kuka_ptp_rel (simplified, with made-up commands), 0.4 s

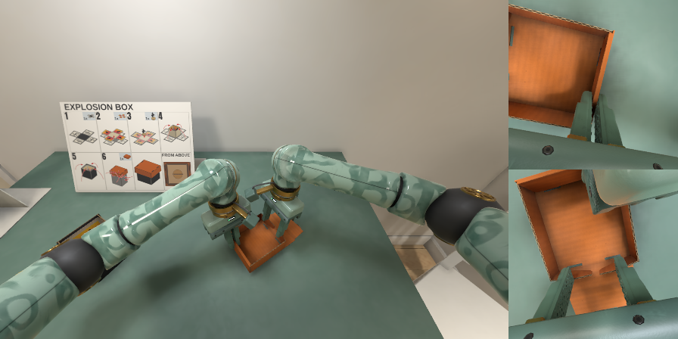R joints 78 23 -80 90 110 -103 -27, 488 -55 847, -8 14 -99, 83 56 1, 52. L joints 59 17 -59 95 111 -133 -32, 443 52 832, -16 -10 -98, -57 82 1, 6. Torso joints 284. Base. Camera 171 0 1327, 75 -1 -66, -1 -100 0

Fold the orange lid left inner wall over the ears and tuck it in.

R: PTP_REL {A1 2.22, A2 0.19, A3 -0.05, A4 1.45, A5 2.58, A6 -1.49, A7 2.12}
R: GRIP(52.5)
L: PTP_REL {A1 -1.52, A2 -1.05, A3 5.29, A4 -9.12, A5 9.52, A6 -0.01, A7 -7.03}
L: GRIP(5.5)
